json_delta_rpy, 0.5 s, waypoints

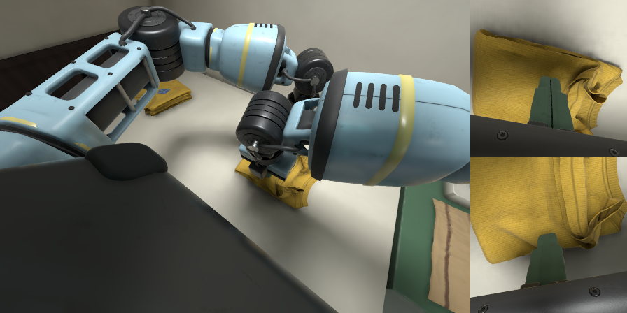R 427 109 67, 26 -7 -96, 0 -100 7, 0. L 553 111 68, -2 -7 -100, -1 -100 7, 0. Base. Head 38 53. Camera 201 45 427, 48 37 -80, 61 -79 0

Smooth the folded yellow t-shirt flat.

{"right": {"position": {"x": 1.6, "y": 1.2, "z": -24.0}, "rotation": {"roll": -0.1, "pitch": -0.1, "yaw": 0.0}, "grip": 0.02}, "left": {"position": {"x": 0.0, "y": 0.0, "z": -24.0}, "grip": 0.04}, "base": {"forward": 0.0, "left": 0.2, "turn_left": 0.0}}
